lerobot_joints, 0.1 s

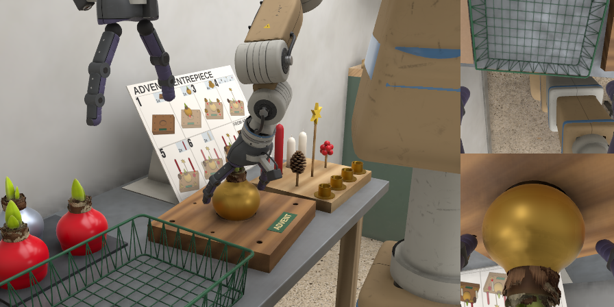R joints 85 -4 -130 92 -69 -29 132, 401 -165 85, 41 -24 -88, 51 86 0, 114, tips 0 -66 146, 0 65 146. L joints 125 19 -114 106 -69 28 -95, 372 173 337, 0 0 -100, 0 -100 0, 126, tips 0 75 146, 0 -74 147. Torso joints 619. Base. Camera -11 650 464, 44 -84 -31, -89 -46 0
{"right_j1.pos": 85.3, "right_j2.pos": -4.0, "right_j3.pos": -130.5, "right_j4.pos": 92.2, "right_j5.pos": -68.5, "right_j6.pos": -28.5, "right_j7.pos": 132.1, "right_grip.pos": 91, "right_thumb_x.pos": 0.0, "right_thumb_y.pos": -66.0, "right_thumb_z.pos": 145.8, "right_index_x.pos": 0.0, "right_index_y.pos": 65.0, "right_index_z.pos": 146.3, "left_j1.pos": 124.9, "left_j2.pos": 18.8, "left_j3.pos": -114.3, "left_j4.pos": 106.0, "left_j5.pos": -69.2, "left_j6.pos": 28.0, "left_j7.pos": -94.7, "left_grip.pos": 100, "left_thumb_x.pos": 0.0, "left_thumb_y.pos": 74.6, "left_thumb_z.pos": 146.0, "left_index_x.pos": 0.0, "left_index_y.pos": -74.0, "left_index_z.pos": 146.6, "t1.pos": 619.1, "forward.pos": 0.0, "left.pos": 0.0, "turn_left.pos": 0.0}

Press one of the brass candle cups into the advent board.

{"right_j1.pos": 87.0, "right_j2.pos": -3.7, "right_j3.pos": -126.5, "right_j4.pos": 97.3, "right_j5.pos": -72.2, "right_j6.pos": -25.6, "right_j7.pos": 137.7, "right_grip.pos": 91, "right_thumb_x.pos": 0.0, "right_thumb_y.pos": -66.5, "right_thumb_z.pos": 145.8, "right_index_x.pos": 0.0, "right_index_y.pos": 65.2, "right_index_z.pos": 146.2, "left_j1.pos": 124.9, "left_j2.pos": 18.8, "left_j3.pos": -114.3, "left_j4.pos": 106.0, "left_j5.pos": -69.2, "left_j6.pos": 28.0, "left_j7.pos": -94.6, "left_grip.pos": 100, "left_thumb_x.pos": 0.0, "left_thumb_y.pos": 74.6, "left_thumb_z.pos": 146.0, "left_index_x.pos": 0.0, "left_index_y.pos": -74.0, "left_index_z.pos": 146.6, "t1.pos": 619.1, "forward.pos": -0.2, "left.pos": 0.1, "turn_left.pos": 0.0}
